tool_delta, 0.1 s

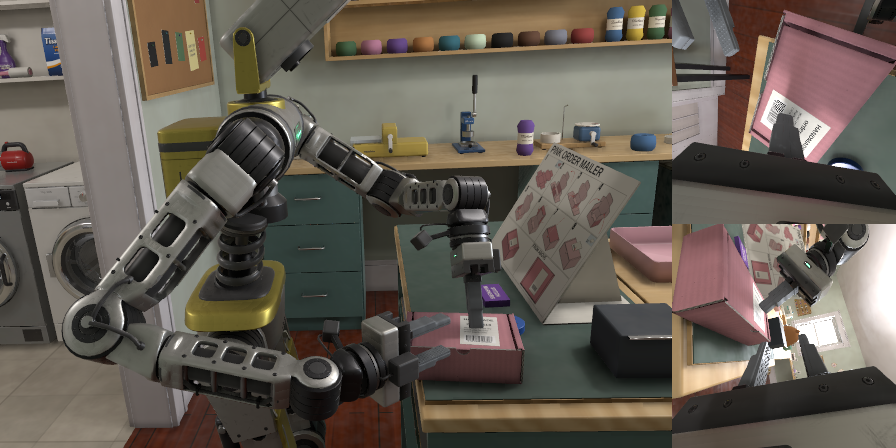R 128 401 721, 84 0 55, 0 -100 0, 40. L 203 429 818, 0 89 -45, 1 45 89, 0. Base. Camera 1375, -2 30 95, 100 5 0

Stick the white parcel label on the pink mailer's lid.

R500500500500500500499 L503484498500500500500
